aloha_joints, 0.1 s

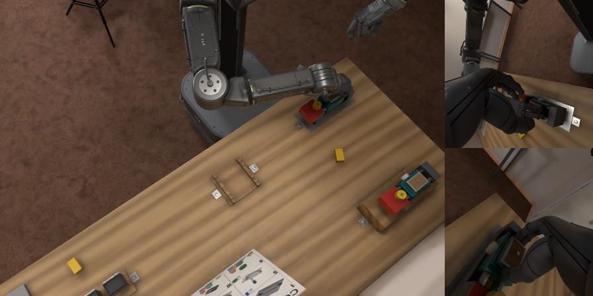R joints 74 34 -80 101 90 -56 -29, 488 -6 887, 9 2 -100, 2 100 2, 45, tips 13 10 104, 20 68 105, 5 69 105, -8 34 53, -17 33 48. L joints 101 49 -86 109 124 -71 -70, 443 98 1042, 28 -9 -95, 54 84 8, 40, tips 13 -13 104, 20 -65 106, 6 -66 105, -8 -34 55, -17 -33 50. Torso joints 666. Base. Camera 789 -659 1955, -31 23 -92, 59 80 0
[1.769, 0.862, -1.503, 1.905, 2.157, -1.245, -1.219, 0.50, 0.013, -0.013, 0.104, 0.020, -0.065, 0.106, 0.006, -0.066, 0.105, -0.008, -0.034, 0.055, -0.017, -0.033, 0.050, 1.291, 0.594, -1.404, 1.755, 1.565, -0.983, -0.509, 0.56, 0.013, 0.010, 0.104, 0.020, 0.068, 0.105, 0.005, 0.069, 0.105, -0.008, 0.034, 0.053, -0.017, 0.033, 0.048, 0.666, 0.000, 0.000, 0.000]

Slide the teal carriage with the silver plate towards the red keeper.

[1.769, 0.863, -1.503, 1.907, 2.157, -1.244, -1.218, 0.50, 0.013, -0.013, 0.104, 0.020, -0.066, 0.106, 0.006, -0.066, 0.105, -0.008, -0.034, 0.055, -0.017, -0.033, 0.050, 1.295, 0.597, -1.400, 1.759, 1.570, -0.989, -0.508, 0.37, 0.014, 0.025, 0.103, 0.019, 0.059, 0.104, 0.005, 0.059, 0.103, -0.008, 0.034, 0.052, -0.017, 0.033, 0.047, 0.666, 0.000, 0.000, 0.001]
